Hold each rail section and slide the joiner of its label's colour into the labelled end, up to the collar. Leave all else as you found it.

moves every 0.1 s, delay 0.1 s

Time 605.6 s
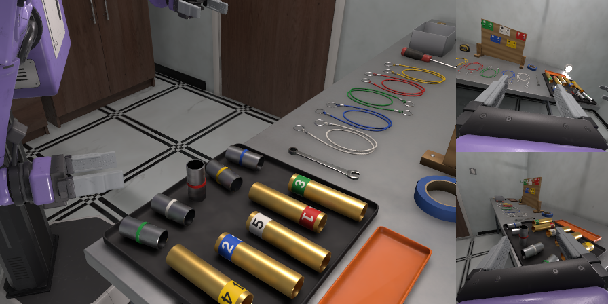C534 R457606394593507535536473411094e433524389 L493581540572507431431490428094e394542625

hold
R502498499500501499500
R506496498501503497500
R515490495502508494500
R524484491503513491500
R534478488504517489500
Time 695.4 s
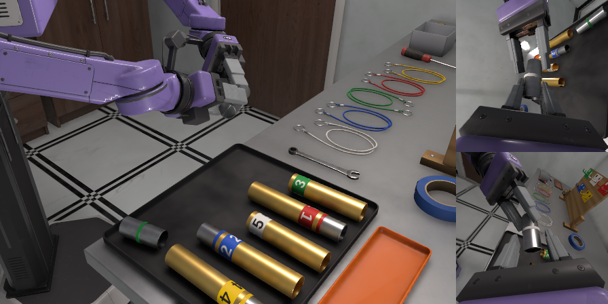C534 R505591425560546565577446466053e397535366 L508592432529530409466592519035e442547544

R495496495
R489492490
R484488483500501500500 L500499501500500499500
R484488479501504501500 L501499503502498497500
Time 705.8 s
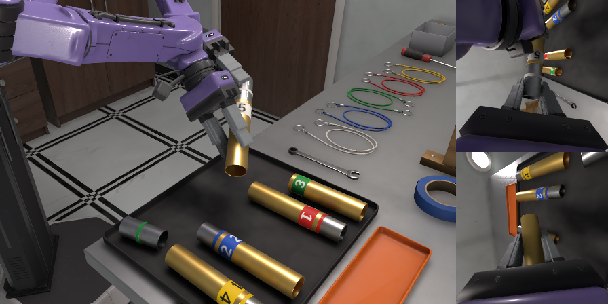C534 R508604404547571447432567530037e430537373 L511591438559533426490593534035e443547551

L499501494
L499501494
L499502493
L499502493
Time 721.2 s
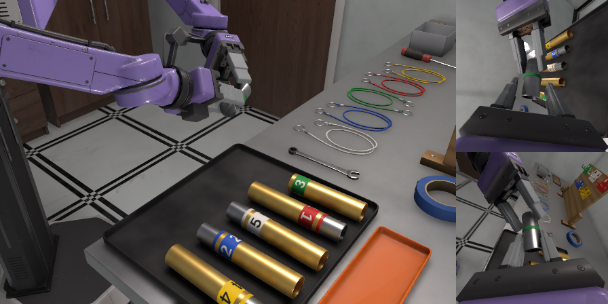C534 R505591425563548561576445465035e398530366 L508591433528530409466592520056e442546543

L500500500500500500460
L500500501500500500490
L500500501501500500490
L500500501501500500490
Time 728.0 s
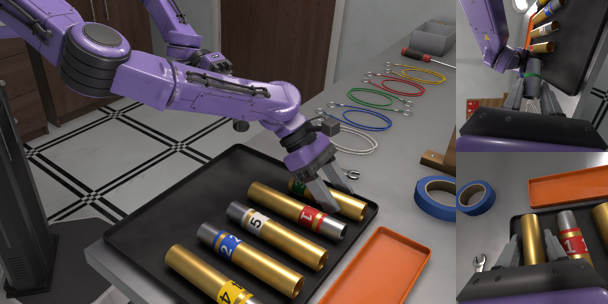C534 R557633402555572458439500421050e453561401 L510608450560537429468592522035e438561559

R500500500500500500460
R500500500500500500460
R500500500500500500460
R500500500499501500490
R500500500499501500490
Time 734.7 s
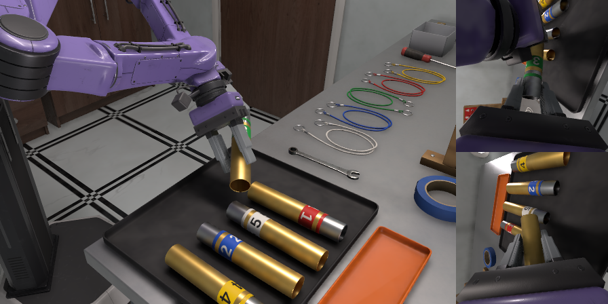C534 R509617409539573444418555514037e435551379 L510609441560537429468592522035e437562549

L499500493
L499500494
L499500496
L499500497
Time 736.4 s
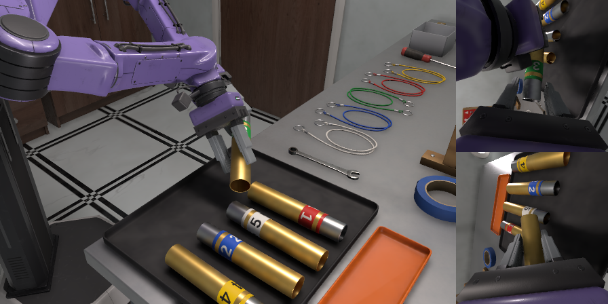C534 R509617409539573443418555514037e435551379 L510610438560537429468592522052e437562546

R504498497499496501500 L489493513
R510497492497492503500 L481487521e504502537
R518495485495488506500 L475480526e504498545
R526493477493484508500 L472474527e504493546
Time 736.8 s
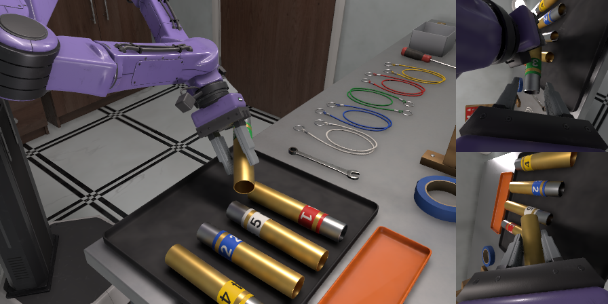C534 R511617407540572444416553508037e435551379 L506607442560537429468592522052e438562552

R532491473492481509500 L474474523e504489538
R535491470491479509500 L479479516e503490528
R537492473491479509500 L486485509e502493517
R538494478491479509500 Le501496508
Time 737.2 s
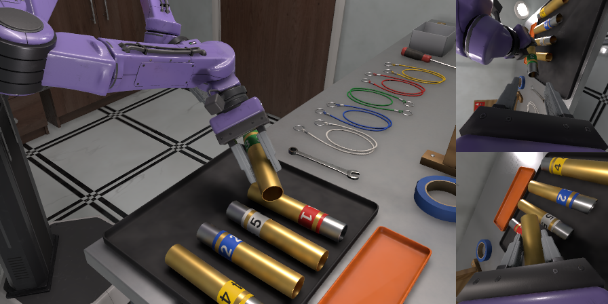C534 R524614397545571446411542482037e435549379 L497599450560537429468592522052e439559567

R538497485491479510500
R538499491490478510500
R537503498490478510500
R537505505491478509500
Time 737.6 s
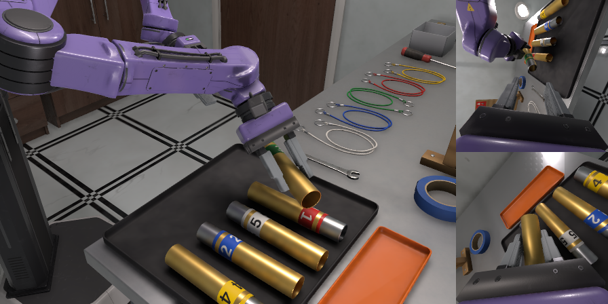C534 R535614393549571449414530459037e438550380 L497598450560537429468592522052e439559567

R537508512491479509500
R537510518491479510500
R535512522491479510500
R532511522491479510500e522512527
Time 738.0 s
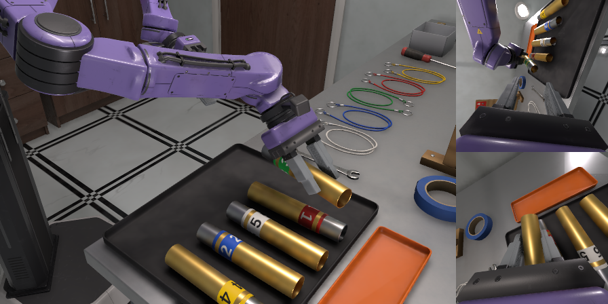C534 R547617396552571453424515437037e445553387 L497598450560537429468592522052e439559567

R526511519492482508500
R519513514494486506500
R511517509496490504500
R505523505
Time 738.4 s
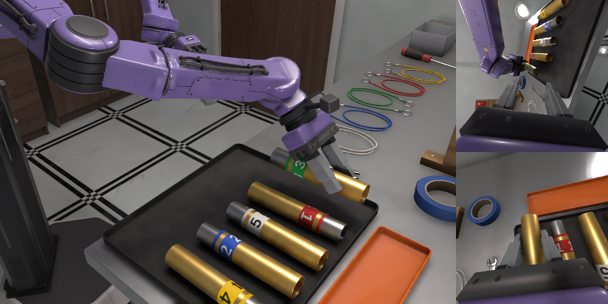C534 R557622402555572457438501422037e452557396 L497598450560537429468592522052e439559567

R501527503
R499526501
R499521501
R499514501
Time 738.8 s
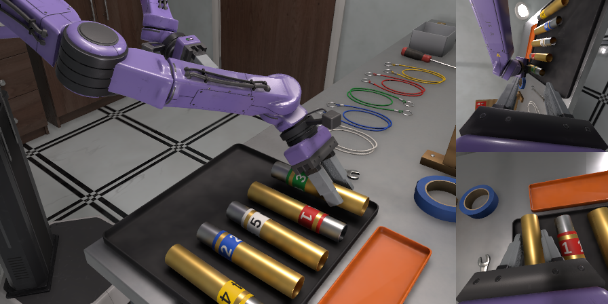C534 R557631402555572458439500421037e453560400 L497598450560537429468592522052e439559567

hold
R499502501
R499501500500500500514
hold
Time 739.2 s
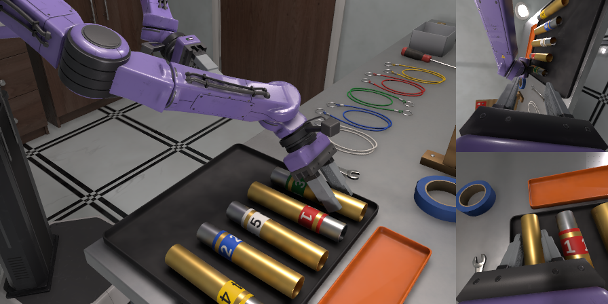C534 R557633402555572458439500420040e453561401 L497598450560537429468592522052e439559567

hold
hold
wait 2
R500494501
R500487501
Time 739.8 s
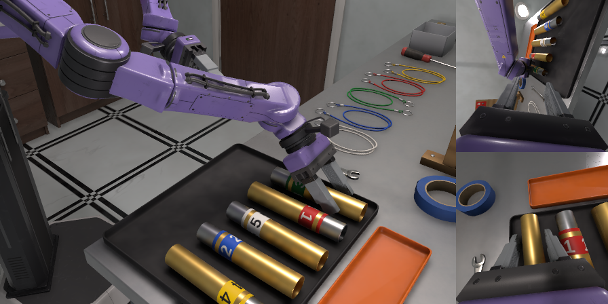C534 R557633402555572458439500420051e453561401 L497598450560537429468592522052e439559567

R499476501
R497467502
R493462505
R487460509e493485481
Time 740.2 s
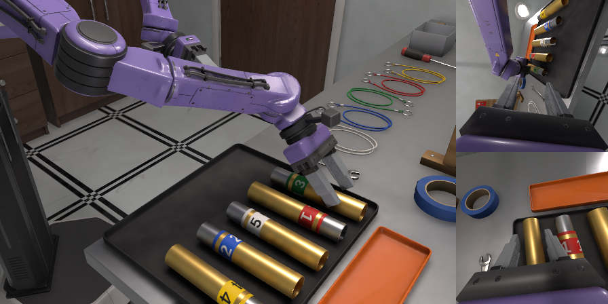C534 R557625403556572458439500420051e452557397 L497598450560537429468592522052e439559567

R480462514
R477463518
R479469516
R483478513
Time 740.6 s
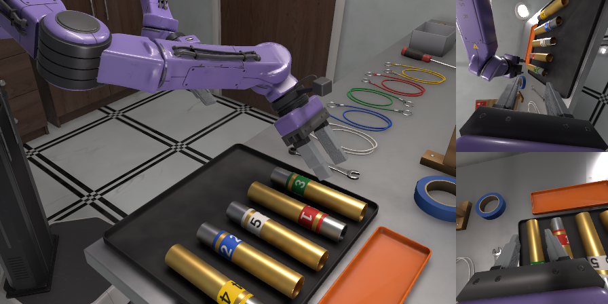C534 R551614406556572458440500420051e449553391 L497598450560537429468592522052e439559567

R490487507
hold
R499498501
hold
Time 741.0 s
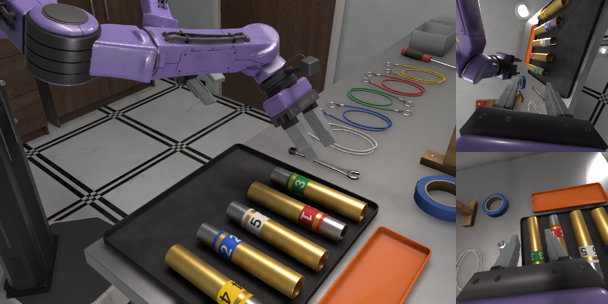C534 R547608410556572458439500420051e447550389 L497598450560537429468592522052e439559567

hold
hold
hold
hold
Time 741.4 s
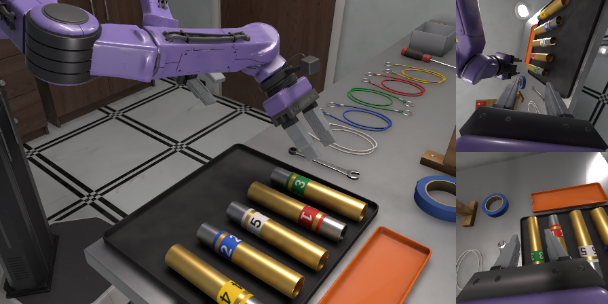C534 R547608410555572458439500420051e448550389 L497598450560537429468592522052e439559567

hold
hold
hold
hold
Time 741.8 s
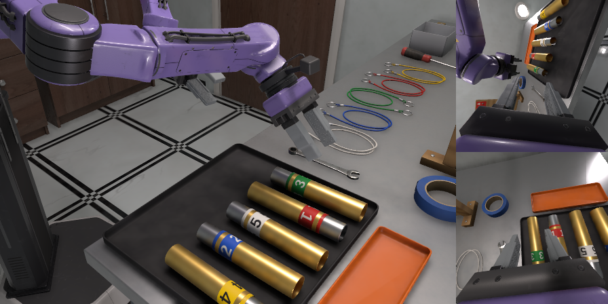C534 R547608410555572458439500420051e448550389 L497598450560537429468592522052e439559567

done
